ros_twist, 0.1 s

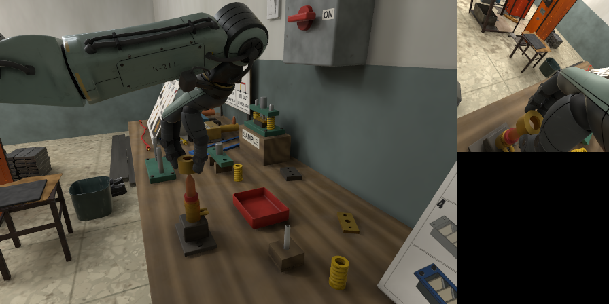R 499 262 185, 0 0 -100, -71 70 0, 32, tips 18 29 148, 30 81 150, 8 80 149, -13 51 67. Camera 562 -252 396, 4 93 -35, 100 -5 -3

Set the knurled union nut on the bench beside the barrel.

twist: {linear: {x: 0.040, y: -0.058, z: 0.032}, angular: {x: 0.05, y: 0.01, z: -0.60}}
gripper: {position: 0.017}
thumb: {thumb_x: 0.000, thumb_y: 0.000, thumb_z: 0.000}
index: {index_x: 0.000, index_y: 0.000, index_z: 0.000}
middle: {middle_x: 0.000, middle_y: 0.000, middle_z: 0.000}
ring: {ring_x: 0.000, ring_y: 0.000, ring_z: 0.000}
